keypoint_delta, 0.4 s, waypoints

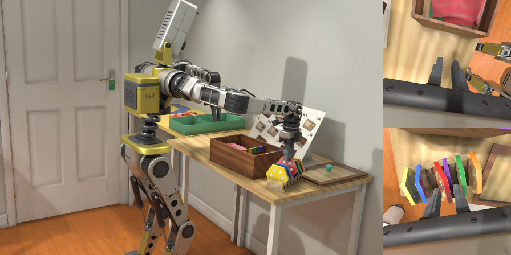R 431 564 1755, 0 100 0, 62 0 78, 25. L 148 504 2156, 14 97 -22, -82 -1 -57, 18. Base. Camera 686, 1 25 97, 100 -4 0

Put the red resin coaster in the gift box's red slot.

R493506490502499504496499497 L500500500 B500500500
